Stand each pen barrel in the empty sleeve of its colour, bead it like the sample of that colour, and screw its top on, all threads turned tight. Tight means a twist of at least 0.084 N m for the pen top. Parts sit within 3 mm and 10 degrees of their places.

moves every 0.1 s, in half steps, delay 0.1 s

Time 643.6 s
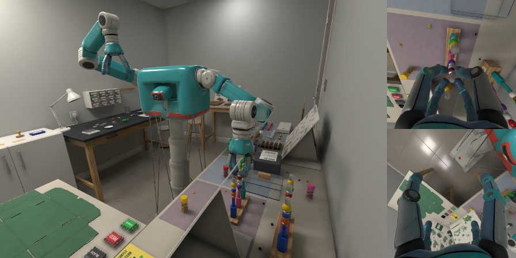C518 R407496478499600500585500448126t500427623i572500623m500572623r428500623e355476515 L536586391498600495594504535022t500517623i517500624m500482623r482500623e574546454

Lt500495500i495500500m500504500r505500500
Lt500496500i495500500m500504500r505500500
L500498502t500496500i495500500m500504500r505500500
Lt500495500i495500500m500505500r505500500
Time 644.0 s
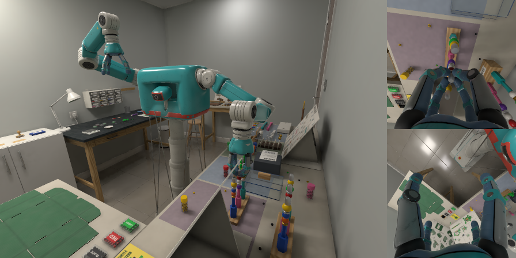C518 R407496478499600500585500448126t500427623i572500623m500572623r428500623e355476515 L536586390498600495594504535011t500511623i511500623m500487623r487500623e574546454

Lt500499500i498500499m500502499r503500499
Lt500497497i493500495m500507496r508500495
Lt500493495i488500492m500512493r513500492
Lt500491495i486500492m500513493r514500492
Lt500492496i487500493
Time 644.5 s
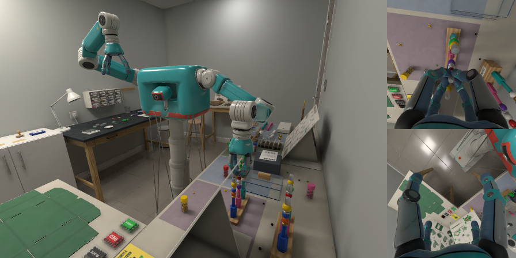C518 R407496478499600500585500448126t500427623i572500623m500572623r428500623e355476515 L536586390498600495594504535008t500509622i510500623m500488623r489500623e574546454

L500498502500514500500t500493496
L500498502500530500500e500498500
L502498500498542498500
L500498500497552497500
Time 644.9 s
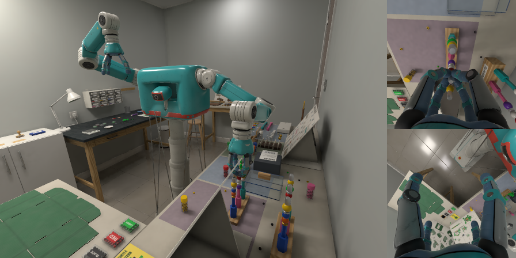C518 R407496478499600500585500448126t500427623i572500623m500572623r428500623e355475515 L536586391497600496597504524007t500509622i509500622m500488623r489500623e574545454

L500496502497572497500
L500496502497590497500
L502498502497598495500
L500498502495600495500
